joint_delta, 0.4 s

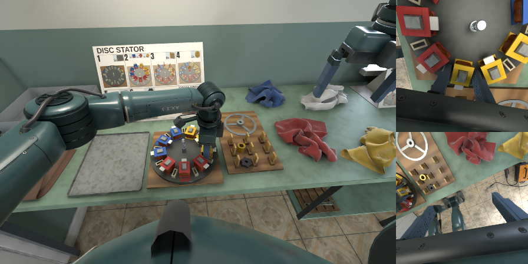R joints -14 124 21 106 -57 84 -140, 390 -366 298, 0 0 -100, -25 -97 0, 110. L joints 81 -2 -96 70 -96 81 -29, 465 -77 50, 0 0 -100, 98 -20 0, 41. Torso joints 378. Base. Camera 109 -9 507, 69 -7 -72, -11 -99 0

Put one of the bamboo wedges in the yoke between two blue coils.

R500501500500500500500460 L546546529570530542511500 B500500500
